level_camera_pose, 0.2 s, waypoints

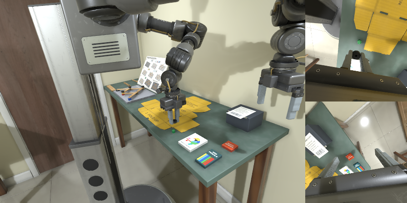R 380 261 487, 0 100 0, 13 0 -99, 110. L 64 379 662, 0 100 0, 87 0 49, 23. Base. Camera 1261, -4 38 92, 100 10 0
R595565372500600500513500401110 L516595416500600500587500549023 B500500500

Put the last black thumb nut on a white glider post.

L514593432500600500587500549000
